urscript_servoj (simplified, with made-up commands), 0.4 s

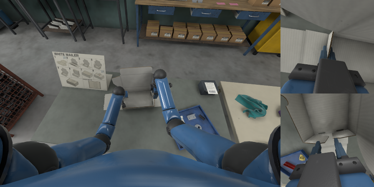R joints -11 22 83 2 -105 -84, 555 -111 95, 0 4 -100, 99 11 0, 46. L joints -11 10 84 -6 -72 17, 578 145 22, 38 3 -92, 9 -100 0, 7. Torso joints 729. Base. Head 0 58. Camera 97 0 841, 53 0 -85, 0 -100 0
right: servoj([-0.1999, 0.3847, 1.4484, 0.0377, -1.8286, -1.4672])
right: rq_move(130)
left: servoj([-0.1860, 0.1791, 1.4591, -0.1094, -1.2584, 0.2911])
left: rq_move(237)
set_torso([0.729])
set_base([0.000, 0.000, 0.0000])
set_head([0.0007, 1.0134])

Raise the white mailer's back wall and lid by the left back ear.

right: servoj([-0.1956, 0.4439, 1.2957, 0.0371, -1.7341, -1.4734])
right: rq_move(129)
left: servoj([-0.1843, 0.1842, 1.4425, -0.1055, -1.2577, 0.2878])
left: rq_move(255)
set_base([0.000, 0.000, -0.0002])
